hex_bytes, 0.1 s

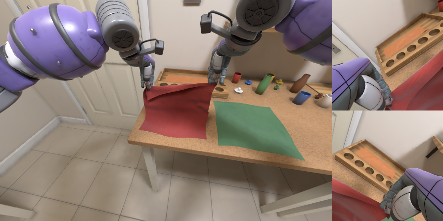R 152 183 346, 0 100 0, 16 0 99, 0, tips 14 51 120, 23 52 124, 4 56 126, -12 49 122. L -62 224 382, 0 100 0, -16 0 -99, 0, tips 15 -47 121, 17 -57 126, 4 -55 124, -12 -51 122. Base. Head 8 42. Camera 362, 0 67 74, 100 0 0

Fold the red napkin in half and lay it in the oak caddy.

80984D845800800800FFF8008008008008008008008008008008008007F57BF850800800800FFF800800800800800800800800800800800800800800800800800
